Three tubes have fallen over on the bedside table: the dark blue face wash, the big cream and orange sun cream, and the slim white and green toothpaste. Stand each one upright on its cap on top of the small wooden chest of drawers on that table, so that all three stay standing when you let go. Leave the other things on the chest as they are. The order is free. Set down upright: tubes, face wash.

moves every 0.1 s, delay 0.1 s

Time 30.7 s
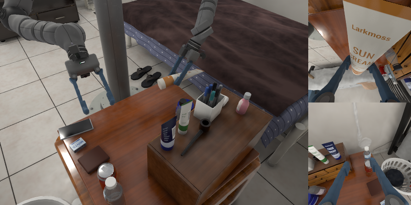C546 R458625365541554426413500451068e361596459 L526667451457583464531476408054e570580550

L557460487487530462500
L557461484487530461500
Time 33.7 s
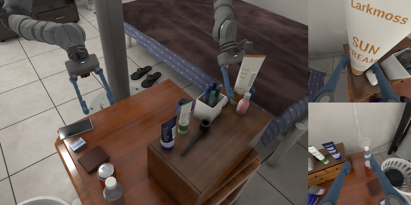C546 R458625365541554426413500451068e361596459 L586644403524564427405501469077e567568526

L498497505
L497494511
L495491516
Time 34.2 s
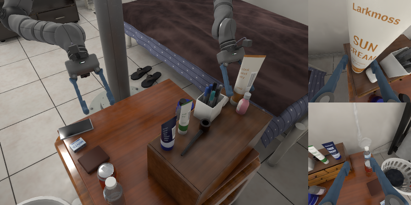C546 R458625365541554426413500451068e361596459 L585643405524564427405501469077e569568529

L493483530
L494478541500499500500
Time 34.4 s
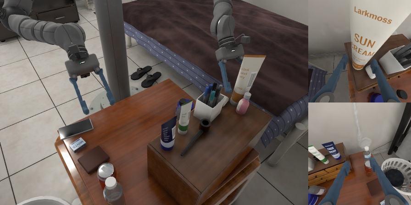C546 R458625365541554426413500451068e361596459 L584641408524564428405501469077e571567533

L496474551
L502472560500498500500
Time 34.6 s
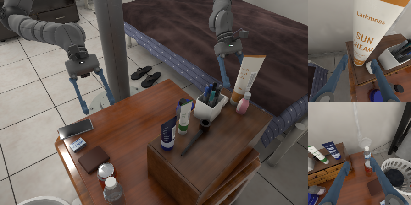C546 R458625365541554426413500451068e361596459 L583638414525564428405501469077e574566539

L509471564500498500500
L514475561500497500500
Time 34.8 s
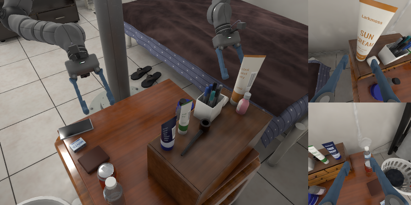C546 R458625365542554426413500451068e361596459 L582633423525564428405501468077e578564548

L517478555
L516483543
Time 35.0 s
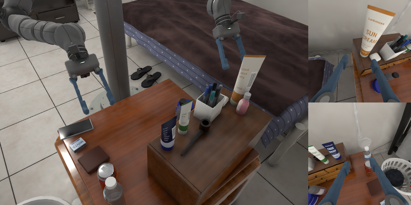C546 R458625365542554426413501451068e361596459 L584629433527564428406501466077e582560558

L514488533500499501500
L509493520
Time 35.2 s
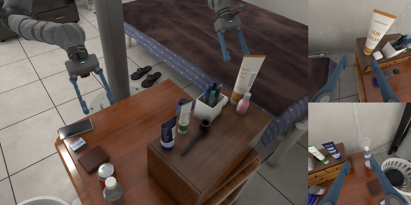C546 R458625365542554426413501451068e361596459 L587626441528564428406501465077e583557565

hold
hold
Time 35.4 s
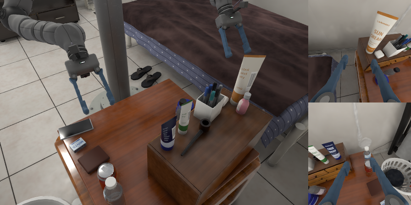C546 R458625365541554426413500451068e361596459 L589625445527564428406501465077e584555569

L501500501
hold
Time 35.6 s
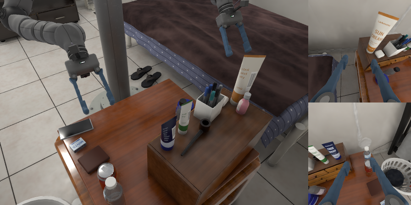C546 R458625365541554426413500451068e361596459 L589624446527564428406501465077e584554570

hold
hold
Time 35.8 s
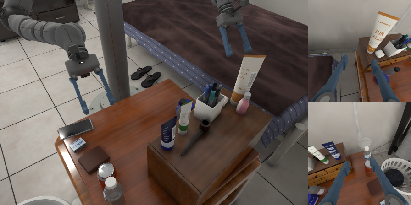C546 R458625365541554426413500451068e361596459 L590624446527564428406501465077e584554570

hold
hold
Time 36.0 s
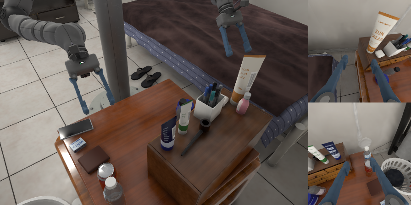C546 R458625365541554426413500451068e361596459 L590624446527564428406501465077e584554570

hold
hold
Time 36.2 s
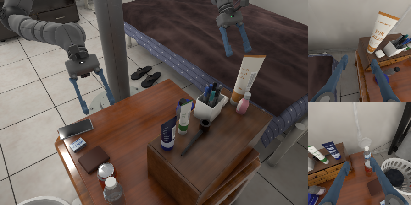C546 R458625365541554426413500451068e361596459 L590624446527564428406501465077e584554570

hold
hold
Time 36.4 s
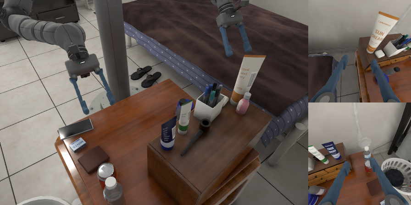C546 R458625365541554426413500451068e361596459 L590624446527564428406501465077e584554570

done
